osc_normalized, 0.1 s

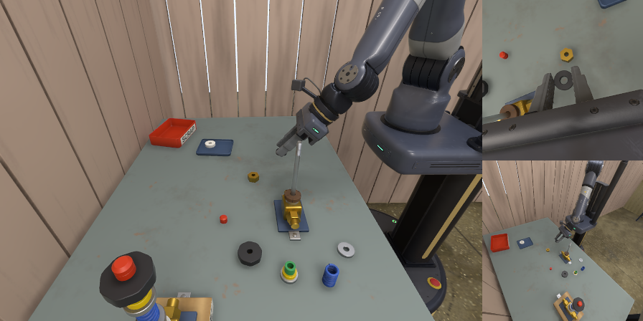R 482 176 118, 63 -8 -77, -13 -99 0, 28. Base. Camera 567 711 444, 4 -83 -56, -100 -2 -3

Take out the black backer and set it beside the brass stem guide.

[0.003, -0.023, -0.147, -0.001, 0.000, -0.012, 0.98, 0.000, 0.000, 0.000]
